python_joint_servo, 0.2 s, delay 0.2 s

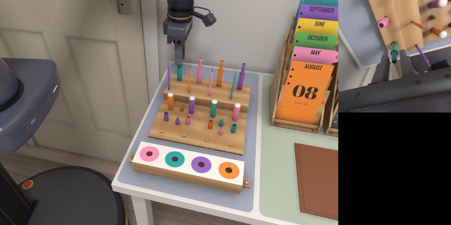R joints -31 51 79 0 51 40, 493 257 107, 0 0 -100, -16 -99 0, 23. Torso joints 545. Base. Camera 535 -436 537, -8 72 -69, 100 10 -2
arm.servo_j([-0.534, 0.887, 1.374, 0.000, 0.884, 0.698])
arm.gripper.move(0.023)
torso.move(0.545)
base.move(0.000, 0.000, 0.000)

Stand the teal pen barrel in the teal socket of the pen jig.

arm.servo_j([-0.535, 0.905, 1.376, 0.000, 0.861, 0.699])
